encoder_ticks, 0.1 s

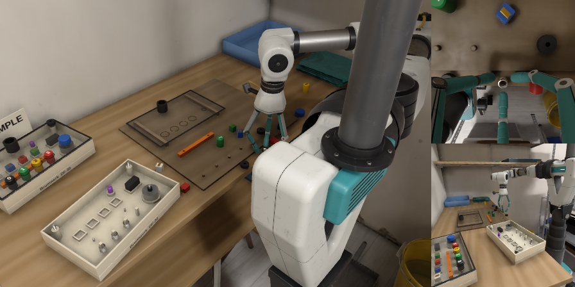R joints 83 83 -86 129 -96 85 -15, 338 -306 18, 0 0 -100, -48 -87 0, 28, tips 0 -20 199, 17 10 200, -17 10 199. Torso joints 317. Base. Camera -127 376 711, 54 -55 -64, -71 -70 0
2987,2993,1069,3516,960,3020,1879,28,0,-20,199,17,10,200,-17,10,199,317,0,0,2048

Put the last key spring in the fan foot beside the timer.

2983,2994,1067,3516,956,3015,1878,27,0,-20,199,17,10,200,-17,11,199,317,0,0,2048
